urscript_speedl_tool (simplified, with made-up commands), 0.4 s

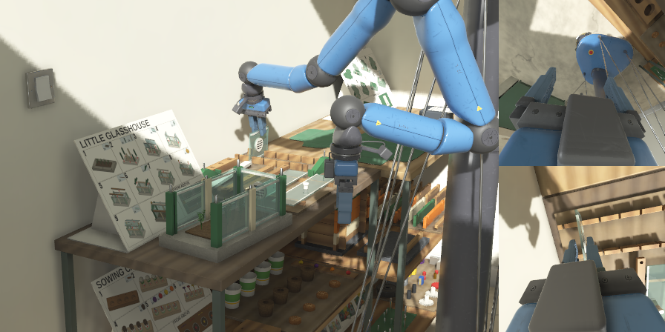R 37 622 2594, 14 94 32, 87 3 -49, 20. L 214 579 1655, 0 100 0, 8 0 100, 94. Base. Camera 734, 0 28 96, 100 -1 0

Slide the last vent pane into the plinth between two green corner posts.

right: speedl(in_tool([0.000, 0.000, 0.000, 0.00, 0.00, 0.00]), a=5)
right: rq_move(255)
left: speedl(in_tool([0.000, 0.000, 0.000, 0.00, 0.00, 0.00]), a=5)
left: rq_move(0)
set_base([0.000, 0.000, 0.000])
